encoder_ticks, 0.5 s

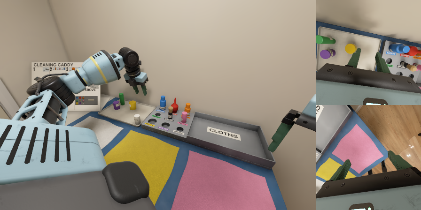R joints 149 7 -92 77 -65 97 -109, 498 19 203, 0 0 -100, 0 -100 0, 110. L joints -2 92 51 89 82 -89 28, 471 643 131, 31 16 -94, 48 -88 1, 44. Torso joints 332. Base. Head 55 30. Camera 190 74 408, 50 71 -50, 82 -57 0
3739,2123,1001,2925,1314,3148,813,110,2022,3100,2633,3059,2983,1035,2370,44,332,0,0,2048,2674,2389

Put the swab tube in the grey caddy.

3739,2123,1001,2925,1314,3149,813,110,2044,3109,2624,2833,2998,1002,2152,44,332,0,0,2048,2674,2388
